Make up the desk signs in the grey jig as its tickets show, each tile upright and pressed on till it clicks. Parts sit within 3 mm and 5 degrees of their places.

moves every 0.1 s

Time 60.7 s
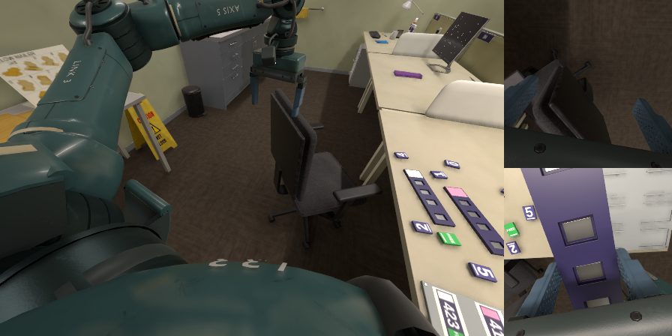C547 R643555235500600500476500403063e620532171 L518560363499600500419500558110e447515341 E536547

E544519
hold
hold
hold
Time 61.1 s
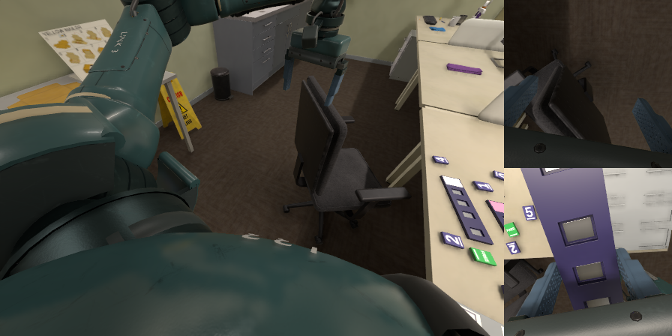C550 R642554219500600500465500406063e612531159 L533559361499600500426500567110e460514347 E542549

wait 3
R500500500 L500501500
R500504500e500505500 L500506500e500506500
R500512500e500514500 L500514500e500514500
R500520500e500520500 L499521500e500520500
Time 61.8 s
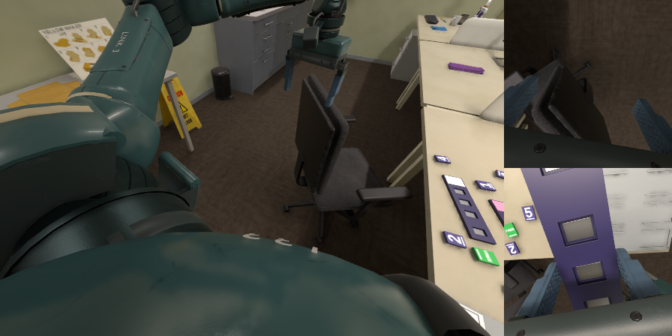C550 R642554219500600500465500406063e612531159 L533560361499600500426500567110e460515347 E542549

R500524500e500522499 L499524500e499523500
R499524500e500523499 L500525500e500524500
R499521500e500523500 L500522500e500522500
R500515500e501520502 L500516500e501519499
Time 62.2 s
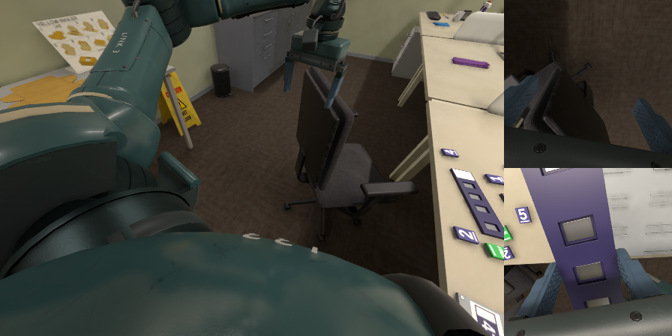C550 R642555219500600500465500406063e612531158 L533561361499600500426500567110e460515347 E542549

R500506500
hold
hold
hold
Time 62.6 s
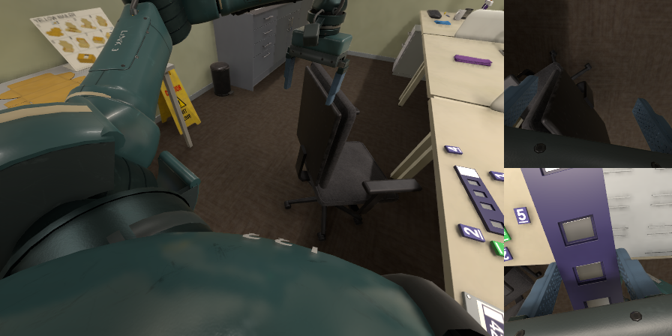C550 R642554219500600500465500406063e612531159 L533559361499600500426500567110e460514347 E542549

hold
hold
B500501498
B502502493
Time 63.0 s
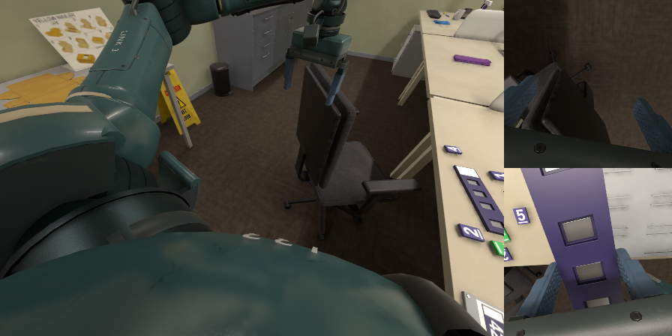C550 R642554219500600500465500406063e612531159 L533559361499600500426500567110e460514347 E542549

B504503486
B506505480
B508506475
B510507470
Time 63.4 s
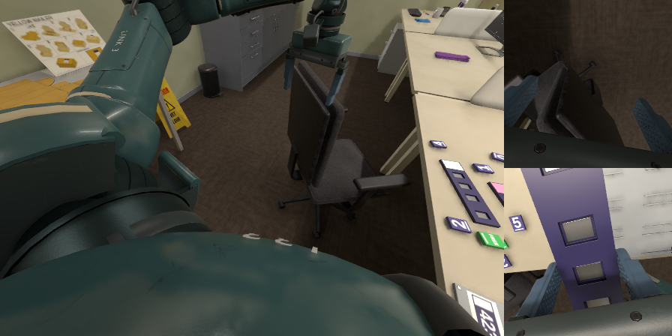C550 R642554219500600500465500406063e613531159 L533559361499600500426500567110e459514346 E542549

B511509465
B512510459
B514511454
B516512449
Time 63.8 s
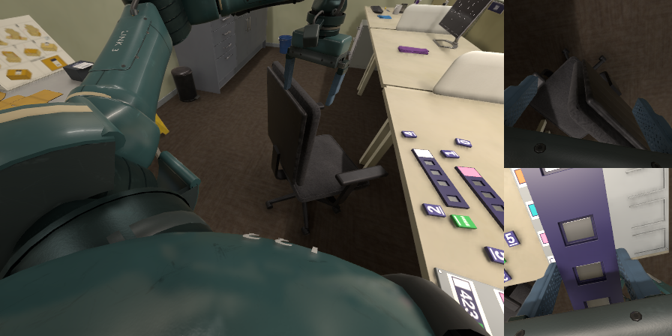C550 R642554219500600500465500406063e612531159 L533559361499600500426500567110e460514347 E542549

B517513445
B519514440
B520515436
B521516433
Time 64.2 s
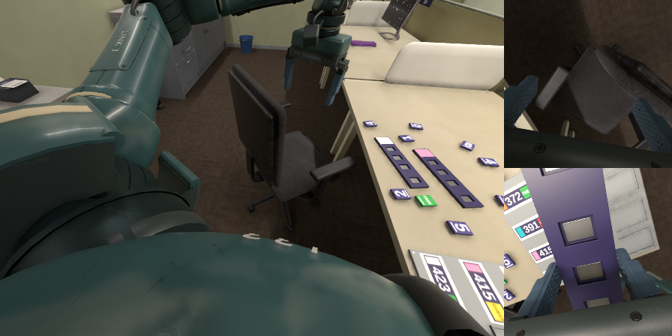C550 R642554219500600500465500406063e614531160 L533559361499600500426500567110e457514345 E542549

B522517430
B524518426
B525518423
B525518421
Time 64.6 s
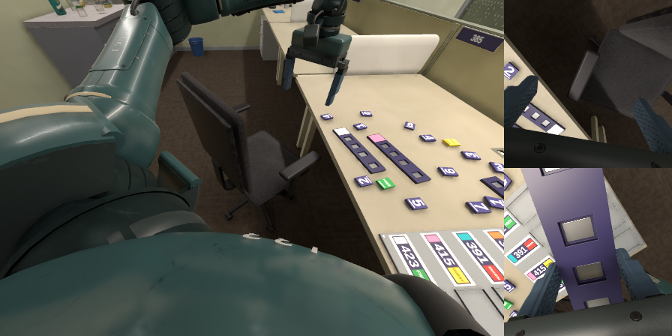C550 R642554219500600500465500406063e614531160 L533559361499600500426500567110e456514344 E542549

B525518419
B526519417
B527520416
B527520415
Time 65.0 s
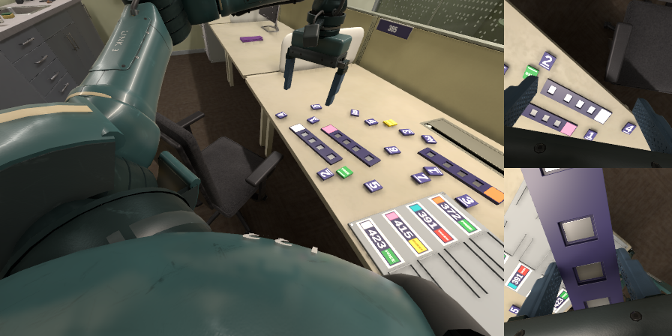C550 R642554219500600500465500406063e614531160 L533559361499600500426500567110e456514344 E542549

B527519414
B527519414
B527520415
B527520416
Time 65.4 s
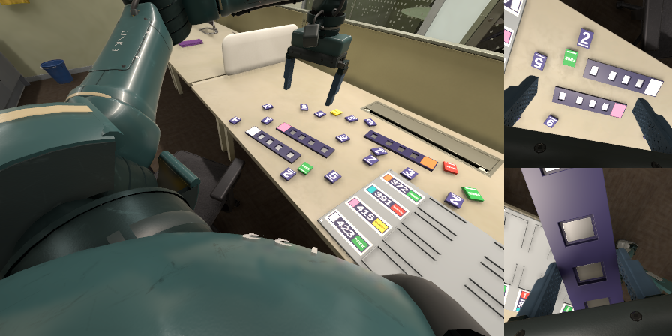C550 R642554219500600500465500406063e614531160 L533559361499600500426500567110e456514344 E542549

B527519417
B526519418
B526519419
B525518422
